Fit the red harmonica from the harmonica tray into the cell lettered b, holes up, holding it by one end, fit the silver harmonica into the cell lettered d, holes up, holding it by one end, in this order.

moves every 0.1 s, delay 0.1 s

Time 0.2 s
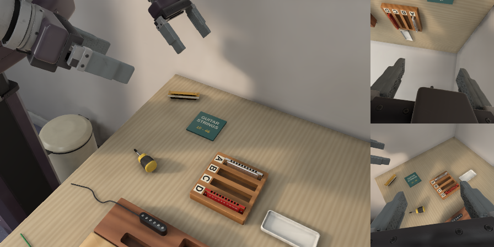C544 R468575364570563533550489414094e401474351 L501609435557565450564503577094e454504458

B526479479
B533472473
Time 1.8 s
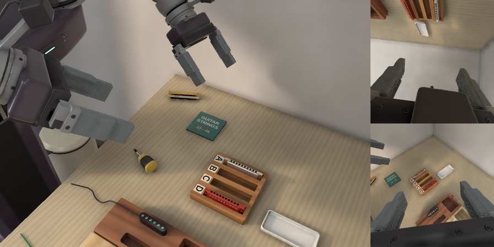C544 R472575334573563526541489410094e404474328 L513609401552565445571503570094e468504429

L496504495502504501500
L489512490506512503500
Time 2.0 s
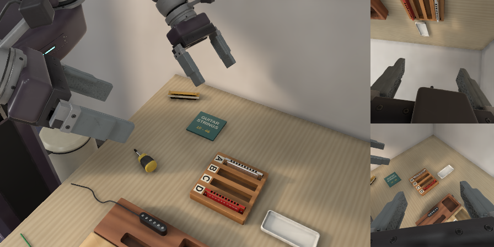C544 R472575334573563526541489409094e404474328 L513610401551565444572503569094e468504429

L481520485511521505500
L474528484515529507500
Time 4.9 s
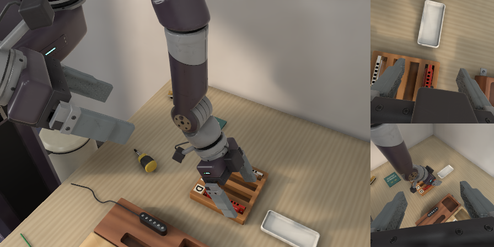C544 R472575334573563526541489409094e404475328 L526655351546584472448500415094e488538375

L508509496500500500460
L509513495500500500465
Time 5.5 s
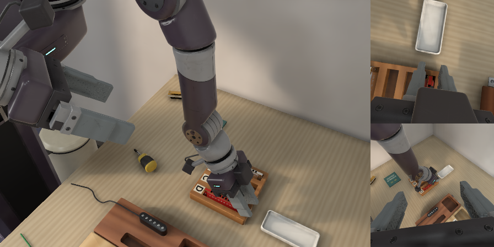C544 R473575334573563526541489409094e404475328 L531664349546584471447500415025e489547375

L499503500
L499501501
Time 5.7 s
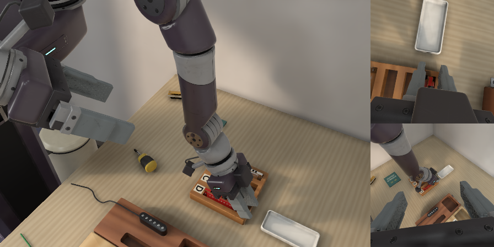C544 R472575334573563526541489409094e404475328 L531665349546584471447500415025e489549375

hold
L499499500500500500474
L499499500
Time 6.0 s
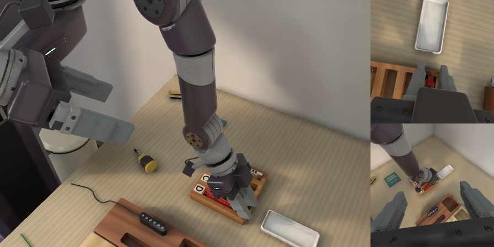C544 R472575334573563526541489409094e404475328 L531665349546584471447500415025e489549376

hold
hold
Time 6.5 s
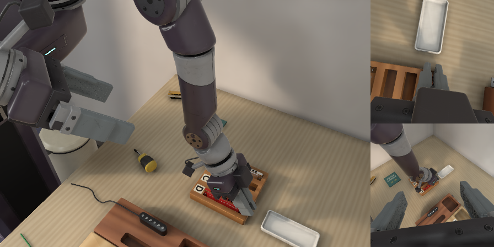C544 R472575334573563526541489409094e404475328 L531665349546584471447500415007e489549375

L499488501
L500483502
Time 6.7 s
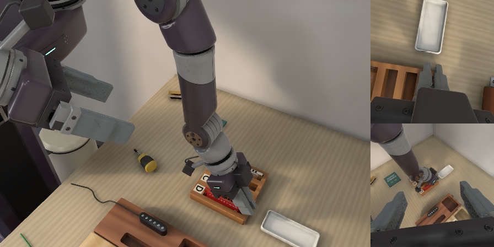C544 R473575334573563526541489409094e404475328 L531664349546584471447500415007e489548375

L503480505500500499500
L509484515499500497500
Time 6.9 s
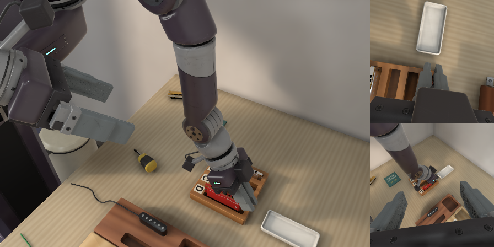C544 R473575334573563526541489409094e404475328 L531660349546584471447500415007e489545376

L515490526497500496500
L518493531496500495500
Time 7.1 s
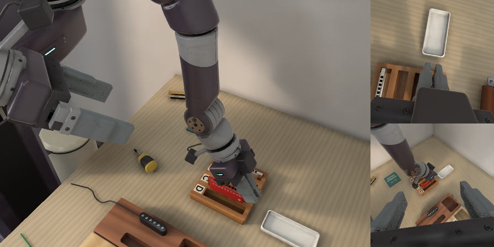C544 R472575333573563526541489410094e404475328 L533657353548582470447500415007e490542378

L518495530497500495500
L512500521498500496500
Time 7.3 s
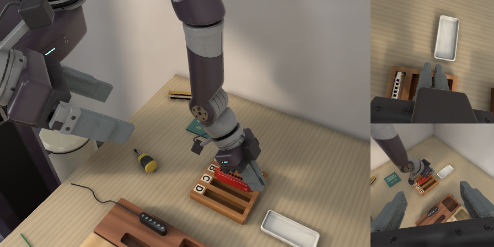C544 R473575334573563526541489410094e404475328 L538656360551580468447500415007e493541384

L505505510
hold
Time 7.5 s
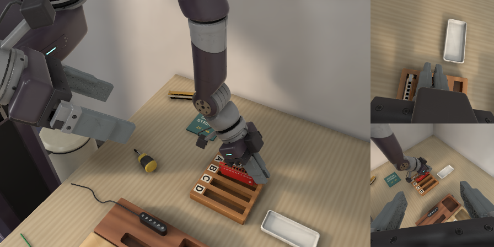C544 R473575334573563526541489409094e404475328 L540656364553578466447499415007e495543389

L500500501
hold
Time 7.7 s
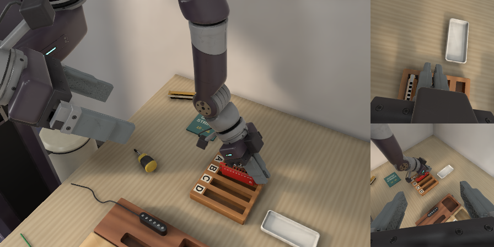C544 R473575334573563526541489409094e404475328 L540657364553578467447500415007e496544389

hold
L498500500500499500500
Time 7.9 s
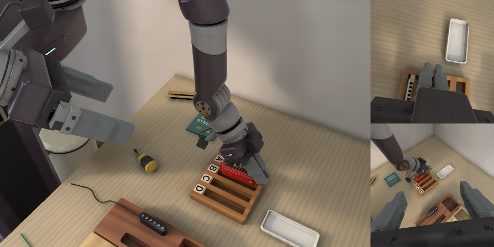C544 R472575334573563526541489409094e404475328 L540657364553578467447500415007e496544389

L498501500
L499502500
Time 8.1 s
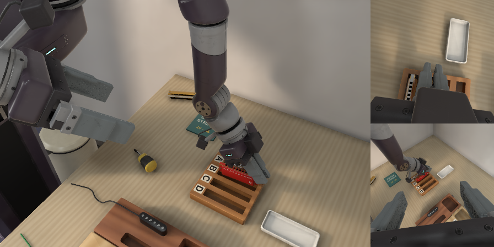C544 R473575334573563526541489409094e404475328 L540658364553578467448500415007e496544389

L499502500
L499502499
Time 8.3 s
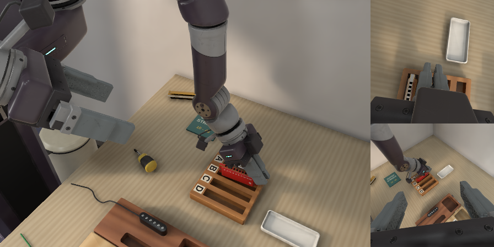C544 R473575334573563526541489409094e404475328 L540658364553578467448500415007e496545389

L498502499
L497503500
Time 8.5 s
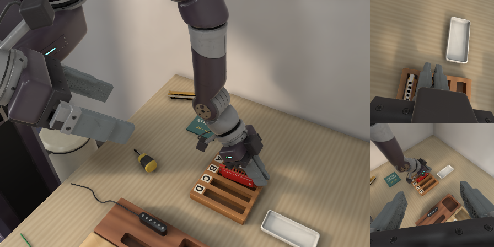C544 R473575334573563526541489409094e404475328 L540659364553578467448500415007e496546389

L496503501
L497503501
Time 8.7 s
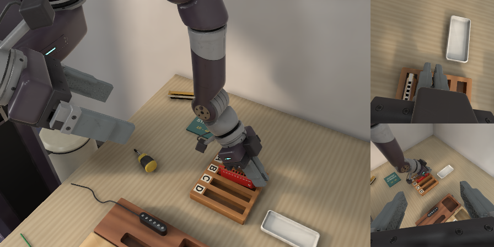C544 R473575334573563526541489409094e404475328 L540660364553578467448500415007e496546389

L499503501
L500503501501500501500
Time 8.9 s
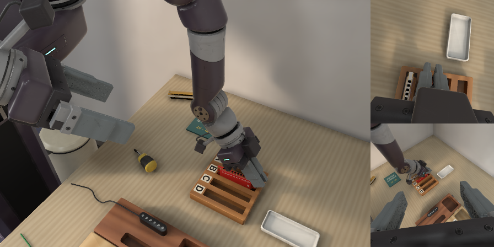C544 R473575334573563526541489409094e404475328 L539661364553578467448500415007e495547389

L500503501501500502500
L499502500501500502500
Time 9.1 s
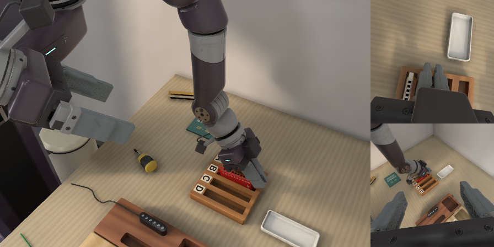C544 R473575334573563526541489409094e404475328 L540662364553579468448500415007e496548389

hold
hold
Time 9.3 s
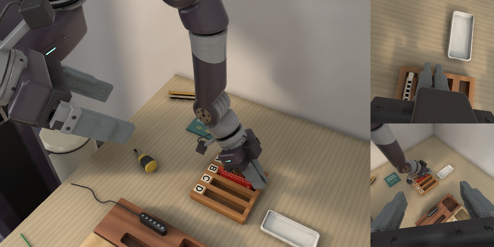C544 R473575334573563526541489409094e404475328 L540662364552580468448500415007e496548389

hold
hold
L500502500501500502500
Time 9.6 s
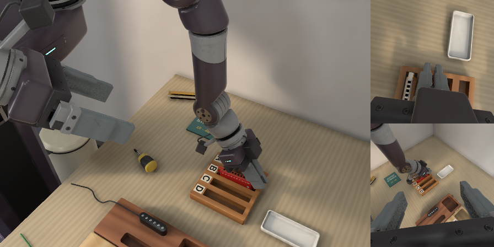C544 R473575334573563526541489409094e404475328 L540662364552580468448500415007e496548389

L501505500503500504500
L501505499503500504500
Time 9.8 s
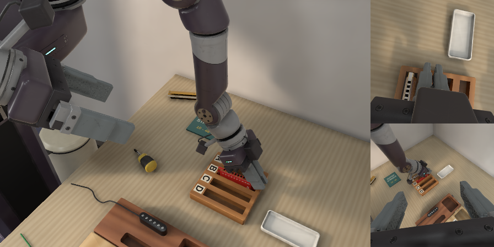C544 R472575334573563526541489409094e404475328 L540663364550581469448500415007e496548389

L500504499502500504519
L499502500
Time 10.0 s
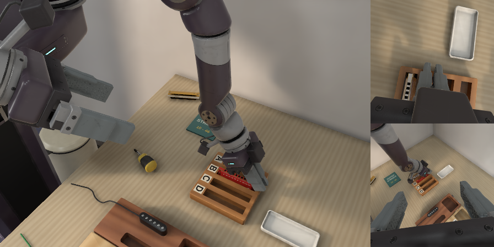C544 R473575334573563526541489409094e404475328 L540665364547583471448500415007e496549388

hold
hold
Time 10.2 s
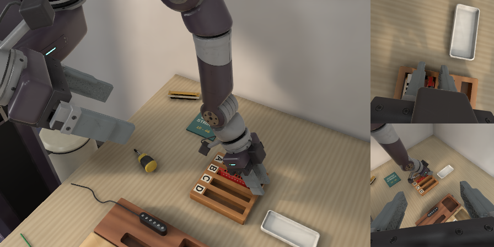C544 R473575334573563526541489409094e404475328 L540665364546584471448500415026e496549388

hold
L499499500501500500500
hold
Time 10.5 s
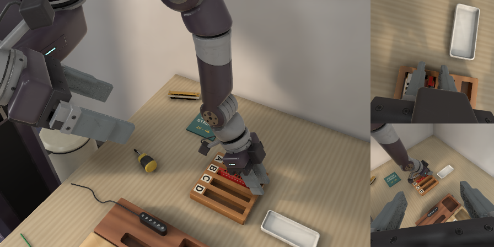C544 R472575334573563526541489409094e404475328 L540665364546584471448500415026e496549388

hold
hold
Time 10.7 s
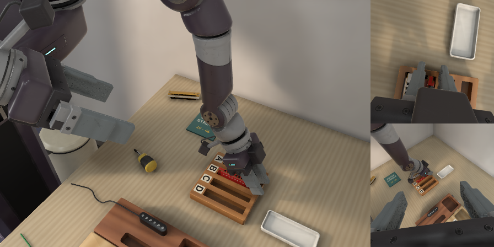C544 R473575334573563526541489409094e404475328 L540665364546584472448500415026e496549388

hold
hold
L499499499
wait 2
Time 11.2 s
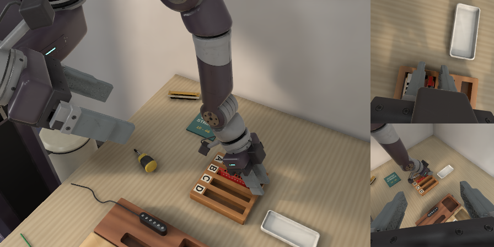C544 R473575334573563526541489409094e404475328 L540665364546584472448500415026e496549388

hold
L499495500
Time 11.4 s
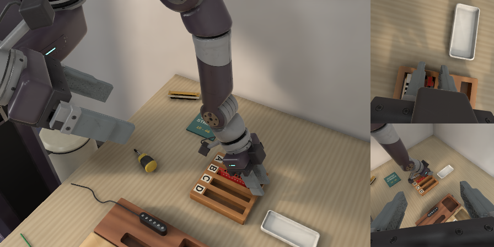C544 R473575334573563526541489409094e404475328 L540665364546584472448500415026e496549388

L499490501
L499484503
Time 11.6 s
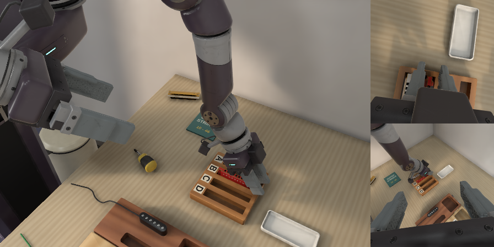C544 R473575334573563526541489409094e404475328 L540664364546584472448500415026e496549388

L500482507
L502488516
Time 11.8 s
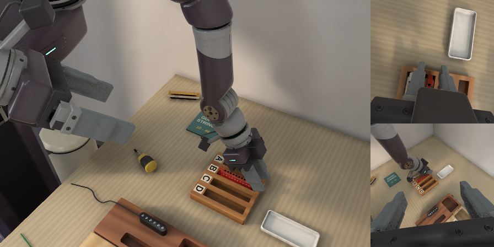C544 R473575334573563526541489409094e404475328 L540660365546584472447500415026e496545388

L504497523
L503501520
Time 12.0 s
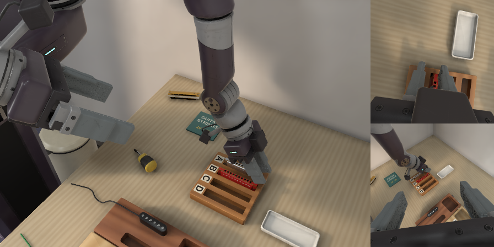C544 R472575334573563526541489410094e404475328 L541658369546584472447500415026e497543390

L502501513
L500500506
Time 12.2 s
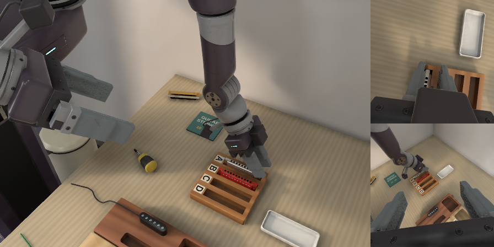C544 R473575334573563526541489409094e404475328 L542659372546584472447500415026e498543394

hold
hold
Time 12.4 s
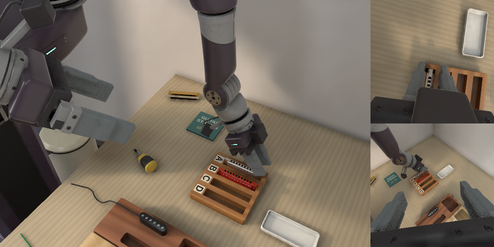C544 R473575334573563526541489409094e404475328 L542659373546584472447500415026e499543395

hold
L502501498
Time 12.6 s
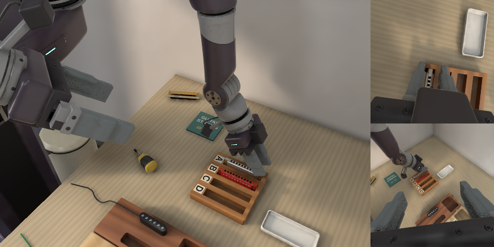C544 R472575334573563526541489409094e404475328 L542659373546584472448500415026e499543395

L505504497
L505508496
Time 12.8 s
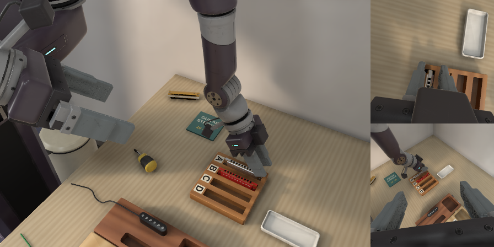C544 R472575334573563526541489409094e404475328 L543660373546584472448500415026e499543395

L505510496
L503510497
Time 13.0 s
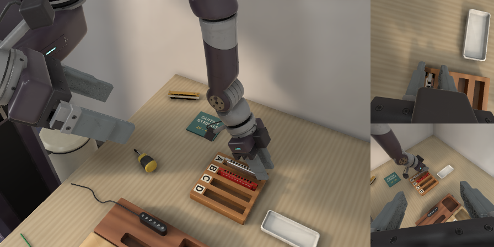C544 R473575334573563526541489409094e404475328 L544662372546584472447500415026e499546394

L500508499
hold
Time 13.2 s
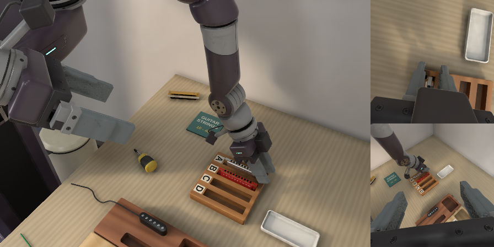C544 R473575334573563526541489409094e404475328 L545665371546584472447500415026e499548394

hold
L499499500
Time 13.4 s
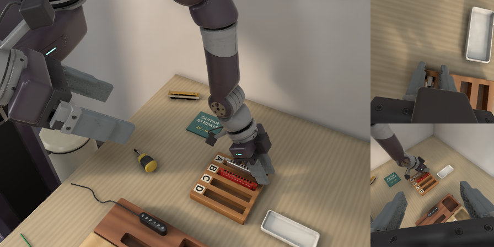C544 R473575334573563526541489409094e404475328 L545665371546584472448500415026e499550394

L499499500500500500473
hold
hold
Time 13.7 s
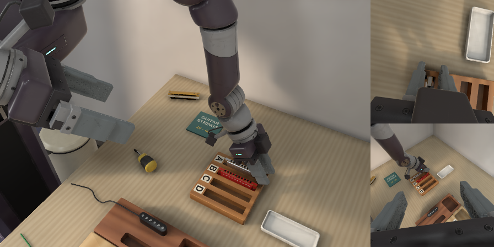C544 R472575334573563526541489409094e404475328 L545665371546584472448500415026e499550394

hold
hold
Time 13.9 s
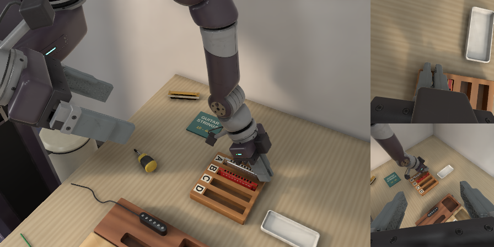C544 R473575334573563526541489409094e404475328 L545665371546584472448500415007e499550394

hold
L499494500
L499488500
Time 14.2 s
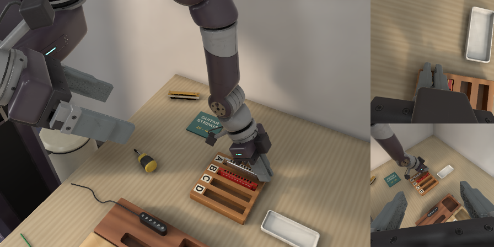C544 R473575334573563526541489409094e404475328 L545665371546584472448500415007e499550394

L499482500
L498479499
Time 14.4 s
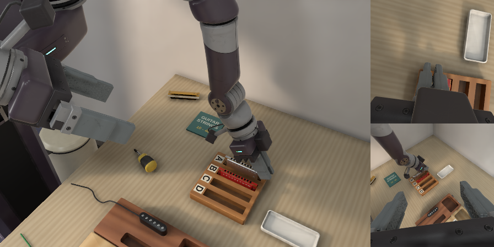C544 R473575334573563526541489409094e404475328 L545662371546584472448500415007e499547394

L495481492499500499500
L490485484499500498500e496487487
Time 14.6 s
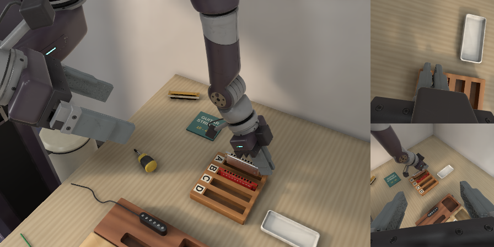C544 R473575334573563526541489409094e404475328 L544658371546584472448500415007e499543394

L484489475498500497500e492491479
L480493468498500497500e488497474
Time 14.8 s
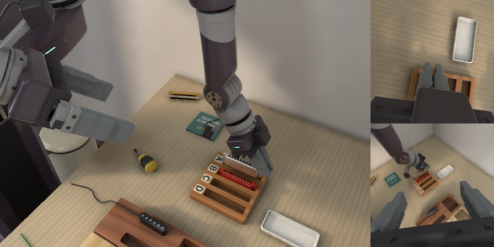C544 R473575334573563526541489409094e404474328 L542655367548583471448500415007e498540391

L477496466498500496500
L478496467497500496500
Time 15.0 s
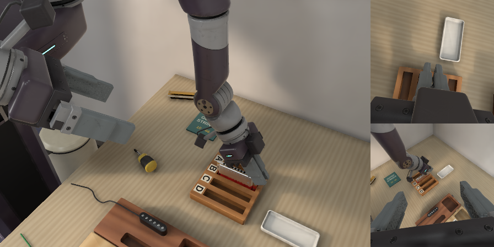C544 R473575334573563526541489409094e405474327 L537654359550581470448500415007e495539385

L481500473497500497500
L486504480498500498500
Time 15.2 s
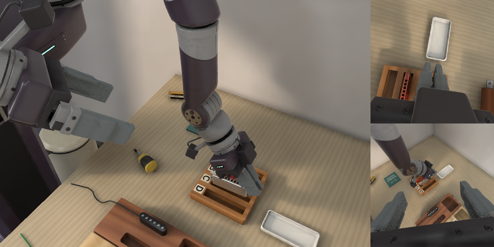C544 R472575334573563526541489409094e405474327 L533653352553579468448500414007e491539379

L493508489
L498509497
